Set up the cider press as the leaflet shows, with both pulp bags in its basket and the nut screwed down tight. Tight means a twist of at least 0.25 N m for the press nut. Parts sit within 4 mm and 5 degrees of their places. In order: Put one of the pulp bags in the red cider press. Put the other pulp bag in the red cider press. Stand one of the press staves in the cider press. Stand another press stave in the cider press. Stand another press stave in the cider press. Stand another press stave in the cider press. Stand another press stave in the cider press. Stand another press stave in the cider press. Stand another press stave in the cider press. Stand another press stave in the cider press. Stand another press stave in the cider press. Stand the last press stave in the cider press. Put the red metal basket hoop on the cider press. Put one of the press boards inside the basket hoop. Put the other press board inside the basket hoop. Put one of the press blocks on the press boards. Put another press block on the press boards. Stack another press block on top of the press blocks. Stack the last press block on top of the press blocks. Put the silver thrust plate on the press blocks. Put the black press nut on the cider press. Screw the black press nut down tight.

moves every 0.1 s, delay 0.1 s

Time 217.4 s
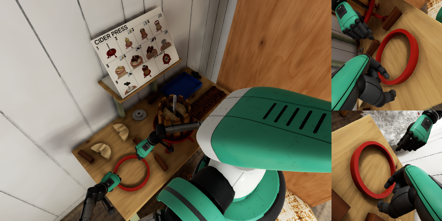C553 R461772376477594524430501429019t515523624i516570625m506544575r491540566l479539559e570710391 L426775339476594523431500428018t515476624i515430625m506456574r490460566l479461560e441673257

hold
R500500500 L500499500500500501500
hold
hold
hold
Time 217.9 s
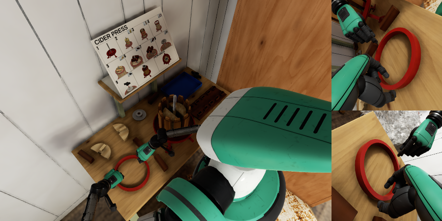C553 R461775375476594524430500429019t515523624i516570625m506544575r491540566l479539559e570711391 L427777341476594524429500429019t515477625i515430625m506456574r490460567l478461560e441673258

hold
L499500499
hold
L499500499
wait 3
R500511500499500500500 L502511499
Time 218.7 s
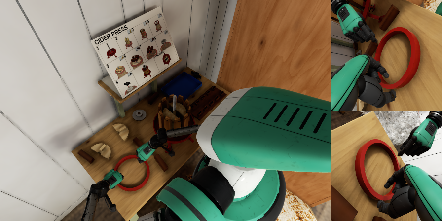C553 R461775375476594524430500429019t515523624i516570625m506544575r491540566l479539559e570711391 L427777341476594524430500429019t515477625i515430625m506456574r490460567l478461560e441673258

R500521499 L504522499
R500526499499500500500 L505527499
R500522500 L502523500
R500514500 L501514500
L500505500500500500500
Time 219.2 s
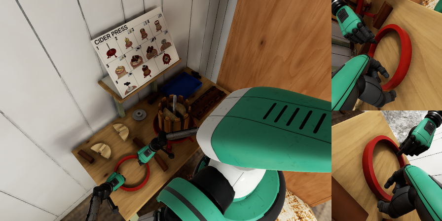C553 R461785375476594523430499429019t515523624i516570625m506544575r491540566l479539559e567712388 L428787340476594524429500429019t515477625i515430625m506456574r490460567l478461560e444681261

hold
hold
R501500500t500503500i500498500 Lt500496500i500503500
Rt500505500i500496500 Lt500494500i500505500
Lt500494500i500505500
Rt500504500i500496500 Lt500495500i500506500
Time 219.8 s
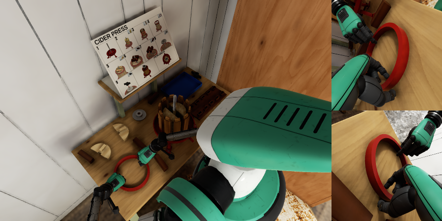C553 R461785375476594523430499429014t515527624i516568625m506544575r491540566l479539559e567712388 L428787340476594524429500429013t515473625i515433626m506456574r490460567l478461560e444681262

Rt500504500i500496500 Lt500495500i500506500
Rt500504500i500496500 Lt500496500i500506500
Rt500504500i500496500 Lt500495500i501506500
Rt500504500i500495500 Lt500495500i501506500
Rt500504500i500495500 Lt500495500i501506500
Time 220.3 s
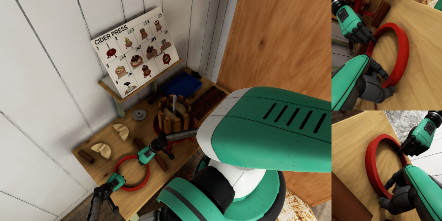C553 R461785375476594523430499429005t515533624i516561625m506544575r491540566l479539559e567712388 L428787340476594524429500429002t515466625i516442626m506456574r490460567l478461560e444681261

Rt499504500i500495500 Lt500498499i500503499
Rt500504500i500499500 Lt501491497i501509497m500500499r500500498l500500499
Rt500502500 Lt502484494i503516493m500500497r500500497l501500497
Rt501507498i502492498m500500499r500500499 Lt502479492i504520491
Rt501513495i503484494m500500497r500500497l500500498 Lm500500497r500500497l501499497
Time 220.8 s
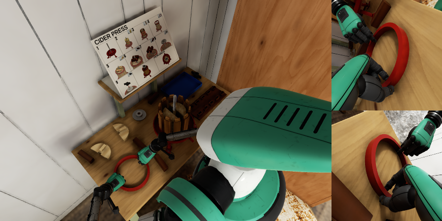C553 R461785375476594523430499429001t515536625i516559626m506544575r491540566l479539559e567712388 L428787340476594524429500429000t515465624i517444626m506456572r490460564l479461558e444681262

Rt502519492i504479491 Lt502479492m500500497r500500497l501500497
Rm500500497r500500497l501500497 Lm500500497r500500497
Rt501519493i501480492m500500497r499500497 Lm500500497r500500497l500500498
Rt498519493m500500497l501501498
Rm500500497r500500497l500500498 Lm500500497r500499497l500500498
